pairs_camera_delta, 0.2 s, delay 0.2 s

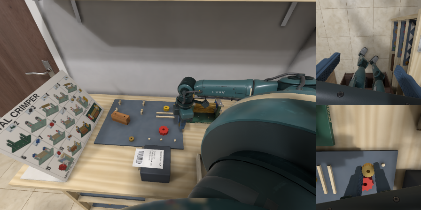R 110 90 668, 0 75 66, 14 65 -75, 22. L -466 262 149, 0 75 66, 32 -62 71, 110. Base. Head -42 41. Camera 594, 0 -75 -66

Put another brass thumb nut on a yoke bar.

R: position x=+54 y=-37 z=+8 rotation rx=+0.1 ry=+22.1 rz=+19.3 grip=-22 | L: position x=+0 y=+0 z=+0 | base forward=+0 left=+0 turn_left=+0.0
